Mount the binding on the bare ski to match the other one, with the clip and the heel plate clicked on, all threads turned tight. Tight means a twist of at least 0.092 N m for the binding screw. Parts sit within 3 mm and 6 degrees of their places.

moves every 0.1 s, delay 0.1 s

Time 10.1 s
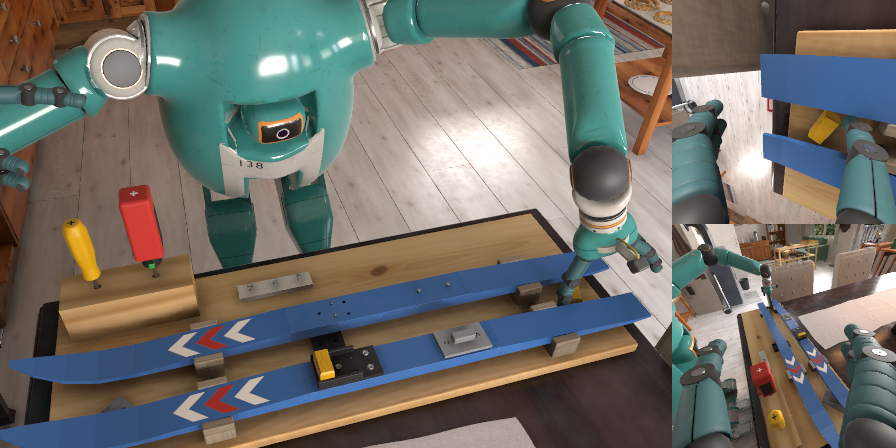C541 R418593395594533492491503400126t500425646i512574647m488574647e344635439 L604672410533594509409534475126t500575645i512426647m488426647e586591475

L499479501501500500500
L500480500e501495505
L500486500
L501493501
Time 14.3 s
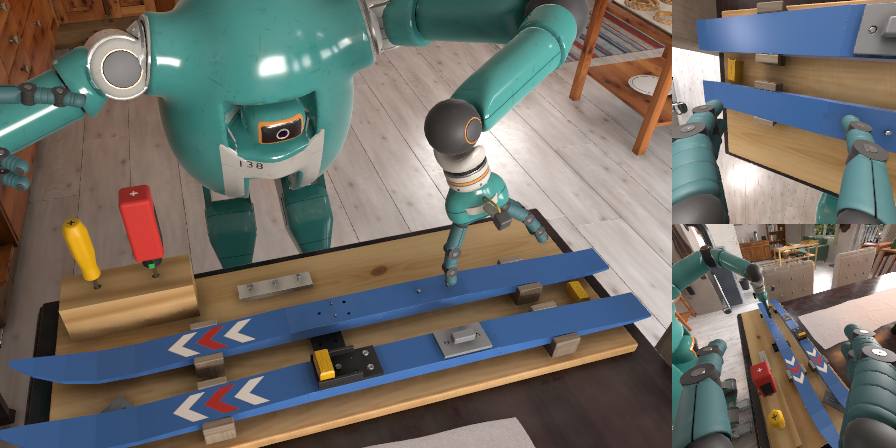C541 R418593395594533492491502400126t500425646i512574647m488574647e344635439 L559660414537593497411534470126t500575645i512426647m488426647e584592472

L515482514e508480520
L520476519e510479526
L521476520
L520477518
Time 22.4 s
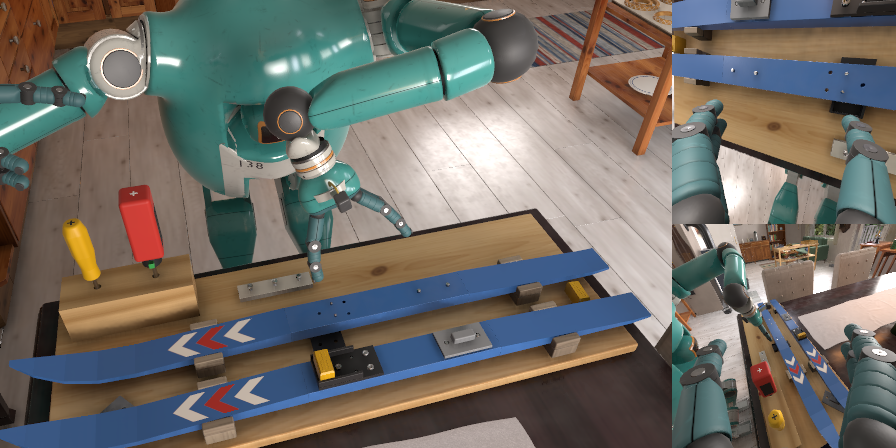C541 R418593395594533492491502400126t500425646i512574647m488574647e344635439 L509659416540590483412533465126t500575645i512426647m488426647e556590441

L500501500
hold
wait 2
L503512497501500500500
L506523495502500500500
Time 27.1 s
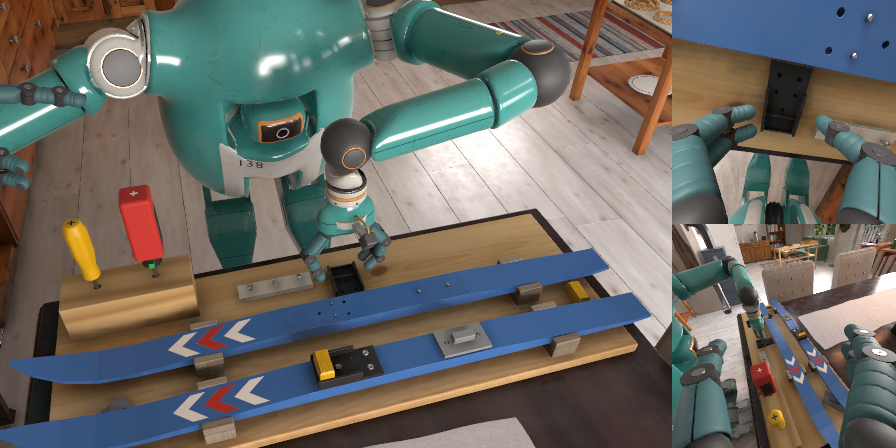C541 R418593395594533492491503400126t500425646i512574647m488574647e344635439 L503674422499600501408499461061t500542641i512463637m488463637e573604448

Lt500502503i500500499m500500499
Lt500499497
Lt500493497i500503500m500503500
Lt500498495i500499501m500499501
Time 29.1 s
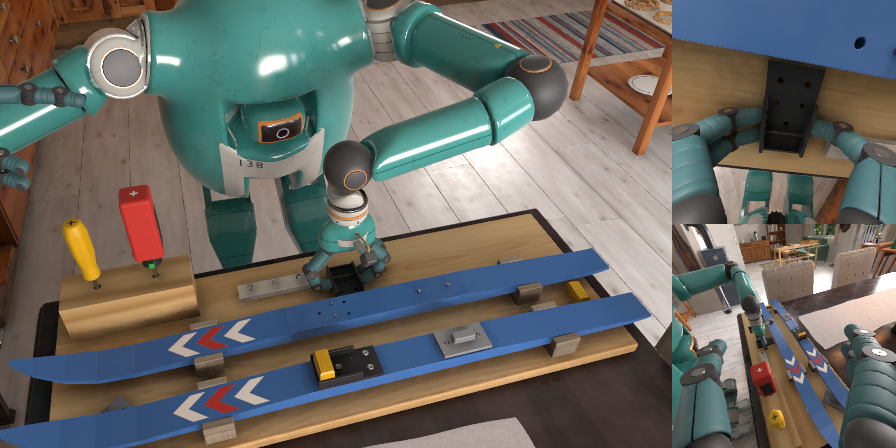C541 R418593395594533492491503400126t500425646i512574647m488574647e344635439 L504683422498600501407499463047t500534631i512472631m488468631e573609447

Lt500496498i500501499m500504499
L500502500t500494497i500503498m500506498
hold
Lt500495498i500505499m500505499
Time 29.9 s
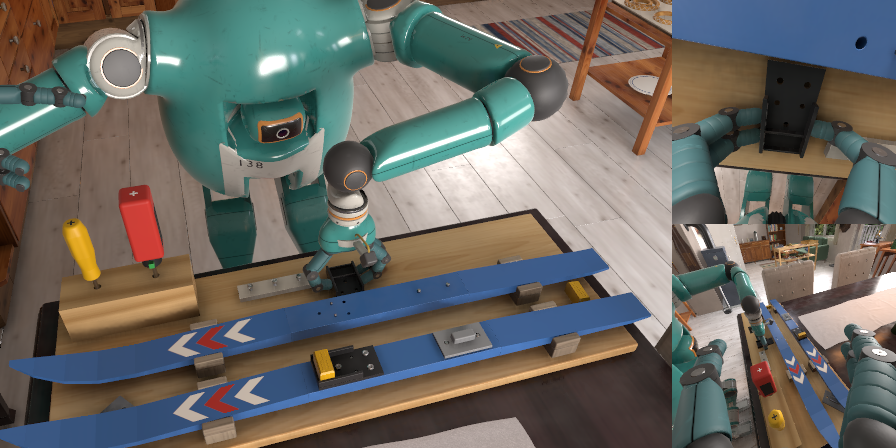C541 R418593395594533492491503400126t500425646i512574647m488574647e344635440 L504683422498600501407499463044t500533631i512473631m488470630e573609447

L497468498500492500500
L496465492501484500500
L494472486501476500500e492482496
L493485483500470500500
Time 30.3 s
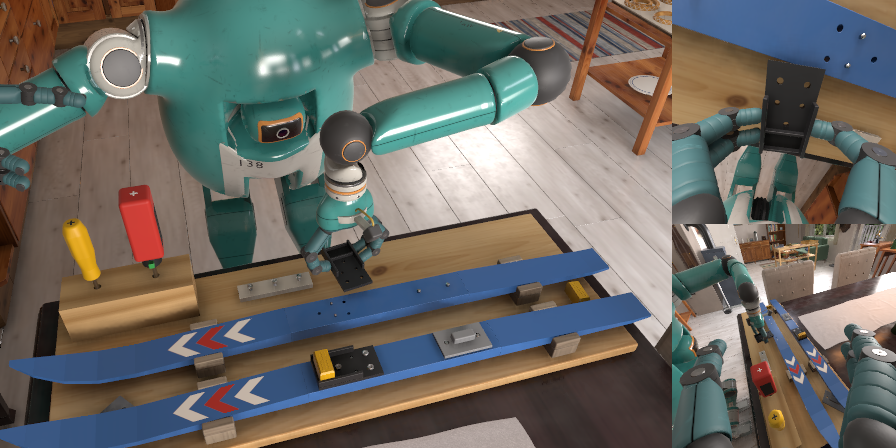C541 R418593395594533492491503400126t500425646i512574647m488574647e344635440 L502669420498600501415499447044t500533631i512473631m488470630e573603448

L492492482500468500500
L493494481501468500500
L493495482501469500500
L493496482500469499500
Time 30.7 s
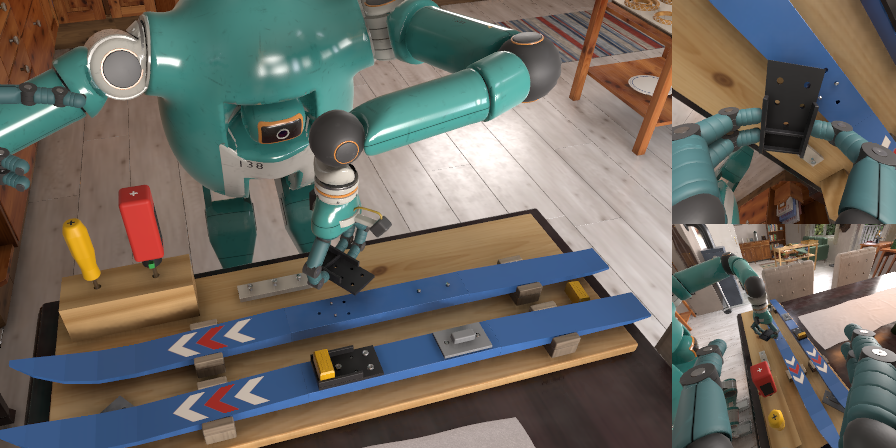C541 R418593395594533492491503400126t500425646i512574647m488574647e344635439 L499666412498600502450501414044t500533631i512473631m488470630e568600444

L493496482500468499500
L493495482500468500500e486495493
L493495482500468500500e485494493
L493497482500469500500e485496493
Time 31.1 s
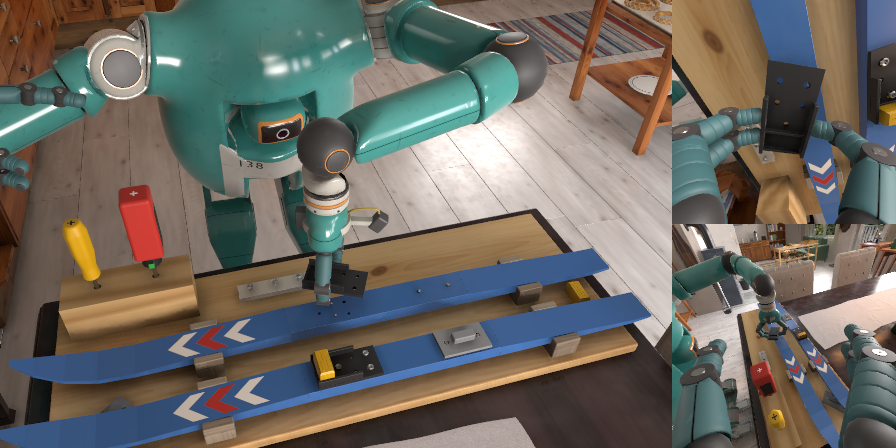C541 R418593395594533492491503400126t500425646i512574647m488574647e344635439 L496664404498600502496502400044t500533631i512473631m488470630e562598441

L494505484500472500500
L495512487500477500500
L497516493500486500500
L499515497
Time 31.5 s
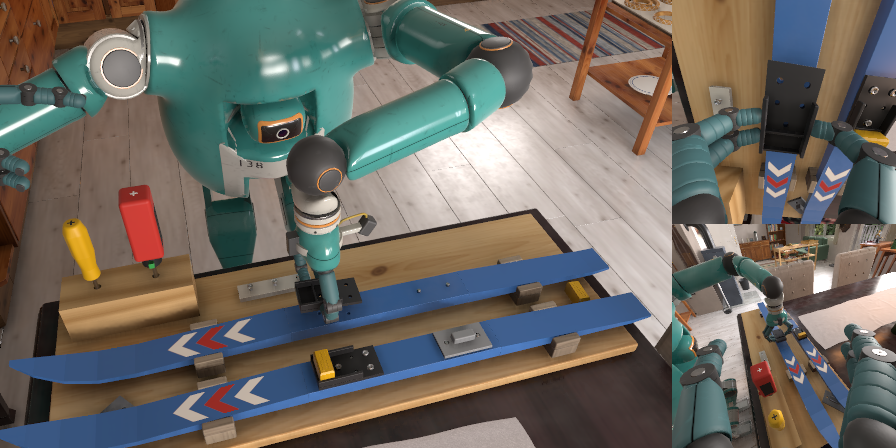C541 R418593395594533492491503400126t500425646i512574647m488574647e344635439 L493667398498600502535502406044t500533631i512473631m488470630e556599438

L500509500
hold
hold
L500500500
hold
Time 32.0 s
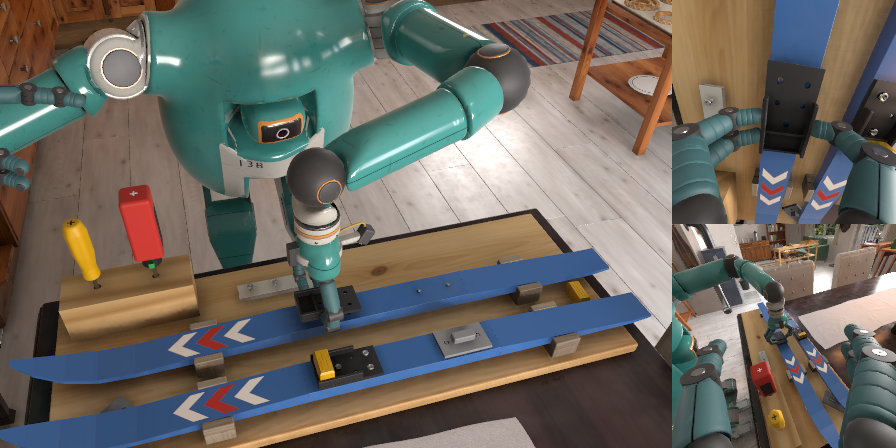C541 R418593395594533492491503400126t500425646i512574647m488574647e344635439 L493670398498600502536502407044t500533631i512473631m488470630e555601438

hold
L499503500
L499506500
L500505500
L500504499
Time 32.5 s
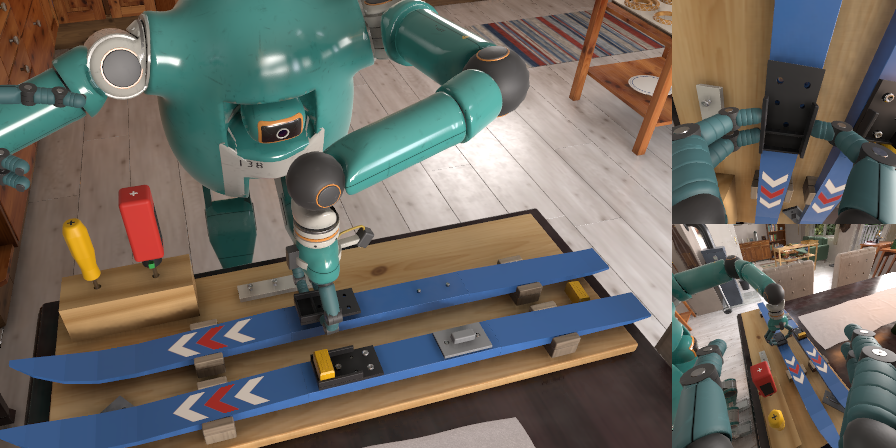C541 R418593395594533492491503400126t500425646i512574647m488574647e344635439 L493672398498600502536502407044t500533631i512473631m488470630e555602438

L500504500
L500503500
L500503500
L500504500
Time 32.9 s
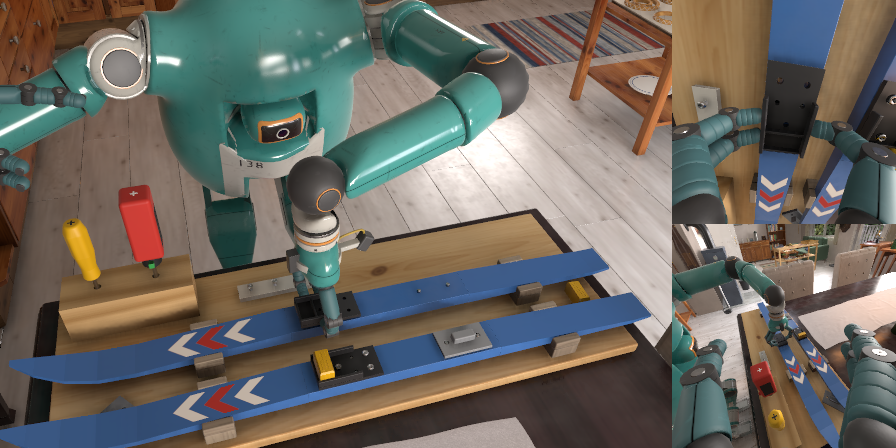C541 R418593395594533492491503400126t500425646i512574647m488574647e344635439 L493673397498600501536502407044t500533631i512473631m488470630e555602438

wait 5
Lt500497499i500502500m500502500
L500499500t500499500i500501500m500501500
Lt500502502i500499500m500499500
Lt500502503i500497499m500497501
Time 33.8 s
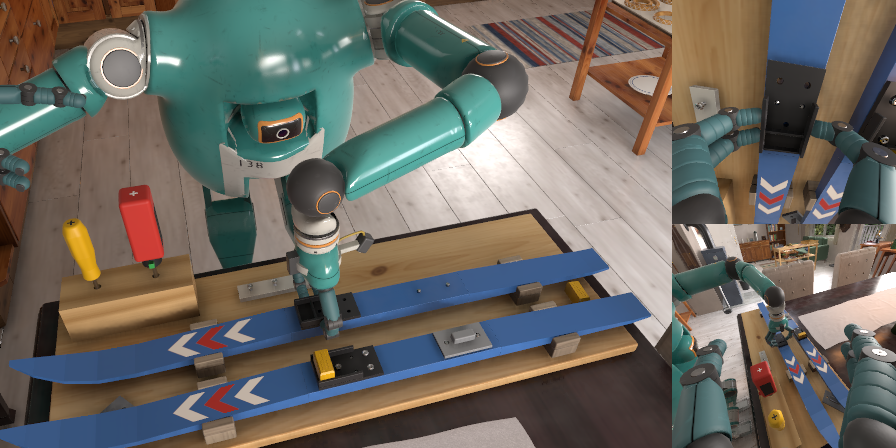C541 R418593395594533492491503400126t500425646i512574647m488574647e344635439 L493674397498600502536502407045t500533631i512472631m488470631e555603438

Lt500504506i500496500m500496504
Li500496501m500496504
Lt500502502i500493506m500496504
Lt500500499
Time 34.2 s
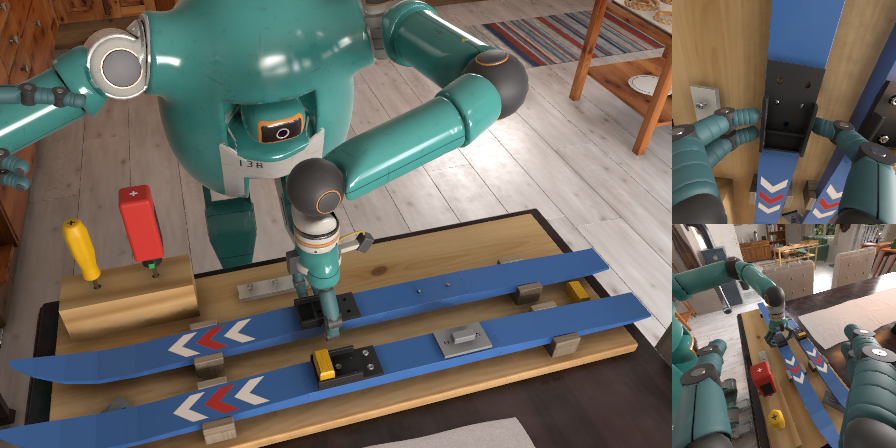C541 R418593395594533492491503400126t500425646i512574647m488574647e344635439 L493674397498600502536502407053t500537636i512469631m488466634e555603438

Li500497504
L500498500m500500501
L500491500
L500483501500501500500t500498497i500504494m500505494
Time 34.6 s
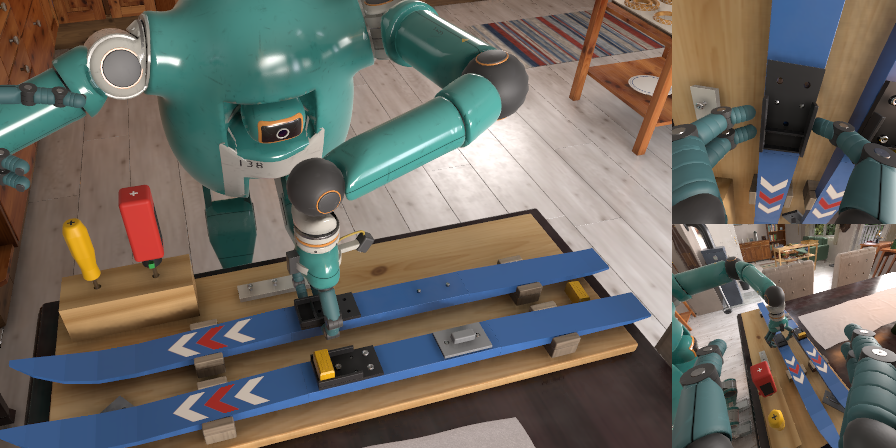C541 R418593395594533492491503400126t500425646i512574647m488574647e344635439 L493673397498600502536502407057t500537636i512463637m488463636e555603438

L499476503501507500500t500488494i500512494m500512494
L497474506502514500500i500512496m500512496
L496484510502521500500i500510499m500510499
L495495514503527500500i500513499m500513499
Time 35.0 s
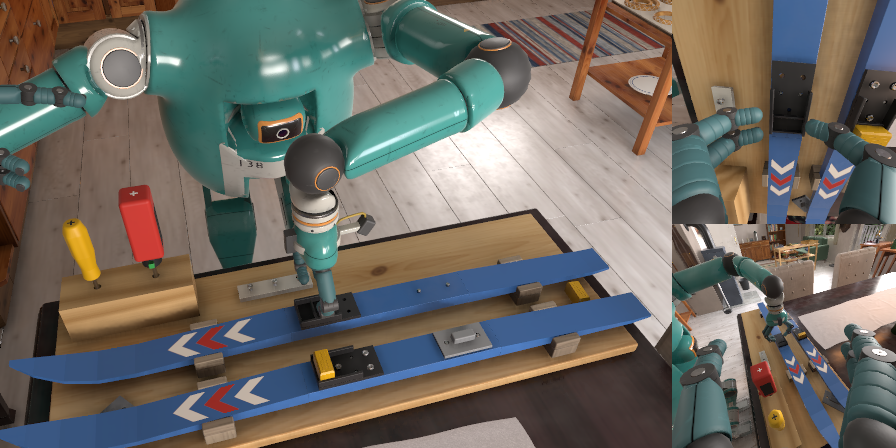C541 R418593395594533492491503400126t500425646i512574647m488574647e344635439 L492664399498600503526503403038t500528631i512473631m488473631e555598438

L495502515504530501500t500498500i500506500m500506500
L495503515504531501500t500492500i500506499m500505499
L495503515503531500500t500491500i500504500m500504500
L495503515503531500500t500499499i500503499m500503499
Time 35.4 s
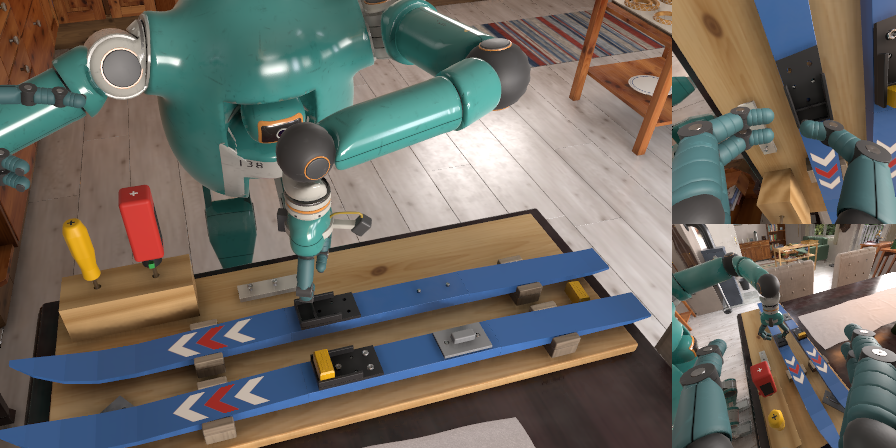C541 R418593395594533492491503400126t500425646i512574647m488574647e344635439 L490663405500600508482508402023t500523630i512483631m488483631e555599438

L495503515504531501500t500494496i500508497m500509497
L495503515504531501500t500497500i500501500m500501500
L494503515503530501500e495500498
L494502515503530500500t500496499i500503499m500502499
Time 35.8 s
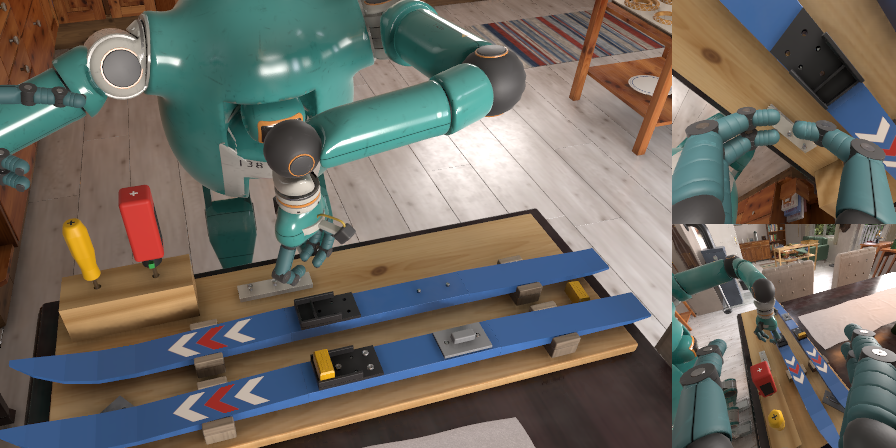C541 R418593395594533492491503400126t500425646i512574647m488574647e344635439 L488664412504599512438512422010t500516628i512489629m488489629e554601437

L494502515503531500500t500499501i500499501m500498501
L495504514504531501500t500500501
L495507515504531501500i500497501m500498501
L495511514503529500500
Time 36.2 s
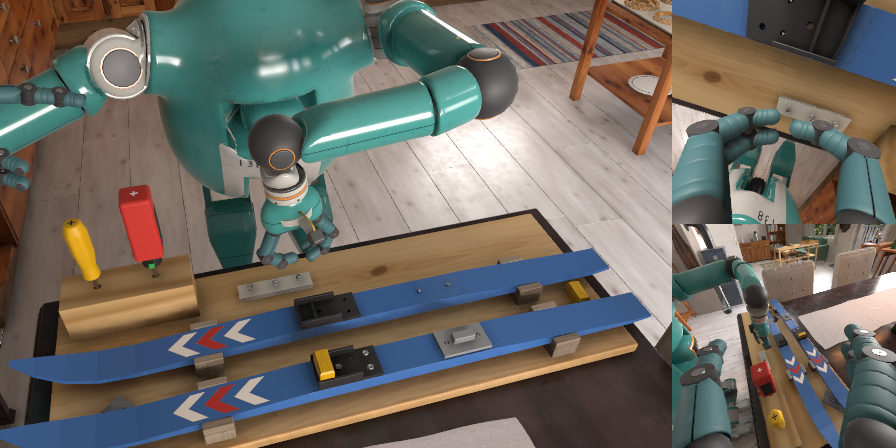C541 R418593395594533492491503400126t500425646i512574647m488574647e344635439 L486666419509599514410514459010t500514629i512488630m488487630e551602436

L496519511502521500500
L498526507502513500500
L499523503501506501500
L500516500
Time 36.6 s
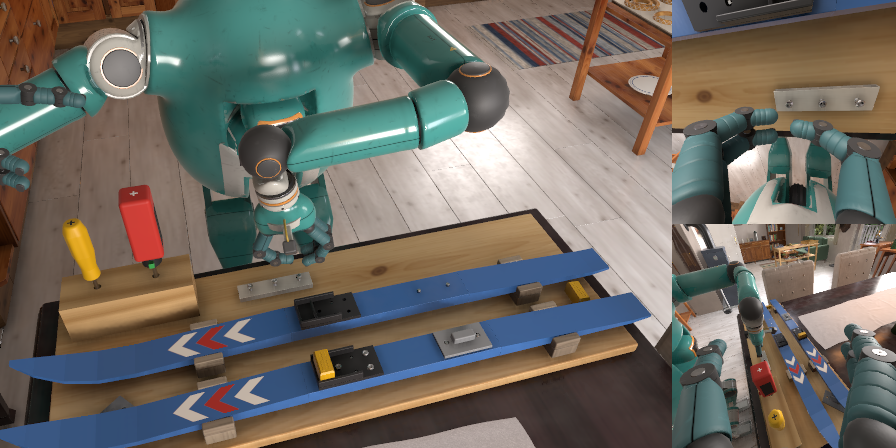C541 R418593395594533492491503400126t500425646i512574647m488574647e344635439 L485673424513598514401515492012t500515630i512486631m488486630e548607435

L500507500
hold
hold
hold
